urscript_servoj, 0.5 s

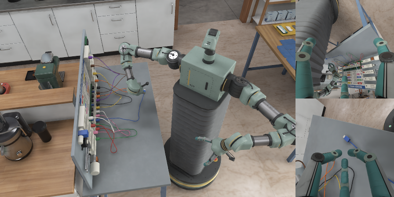R joints 68 83 -114 127 114 -116 57, 113 -475 107, -60 -28 -75, 63 42 -66, 18, tips 0 -16 146, 15 8 147, -15 9 147. L joints 96 71 -97 122 -88 76 52, 383 230 286, -2 -53 -85, 88 39 -27, 142, tips 0 82 147, 71 -41 147, -71 -41 147. Torso joints 481. Base. Camera 1109 422 1491, -52 -43 -74, -61 80 -4
servoj([1.1944, 1.4550, -1.9861, 2.2176, 1.9966, -2.0290, 0.9910]) # right
rq_move(223) # right
set_thumb([0.000, -0.016, 0.146]) # right
set_index([0.015, 0.008, 0.147]) # right
set_middle([-0.015, 0.009, 0.147]) # right
servoj([1.6804, 1.2392, -1.6996, 2.1316, -1.5276, 1.3257, 0.9044]) # left
rq_move(0) # left
set_thumb([0.000, 0.082, 0.147]) # left
set_index([0.071, -0.041, 0.147]) # left
set_middle([-0.071, -0.041, 0.147]) # left
set_torso([0.481])
set_base([0.000, 0.000, 0.0000])

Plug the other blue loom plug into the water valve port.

servoj([0.9884, 1.3949, -2.0744, 2.1660, 1.7111, -1.8195, 1.0458]) # right
rq_move(222) # right
set_index([0.015, 0.008, 0.146]) # right
set_middle([-0.016, 0.008, 0.146]) # right
servoj([1.6802, 1.2387, -1.6997, 2.1306, -1.5275, 1.3258, 0.9039]) # left
